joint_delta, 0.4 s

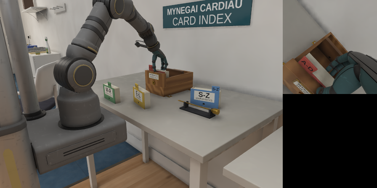R joints -7 31 20 85 -34 41 42, 565 184 129, -11 -1 -99, 99 1 -11, 38, tips 12 14 104, 18 64 105, 3 64 105. Torso joints 494. Base. Camera -162 -651 344, 56 77 -30, 80 -60 -4

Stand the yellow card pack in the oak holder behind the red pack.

R519401514549534536490505t500498500i500502500m500502500 B500500500
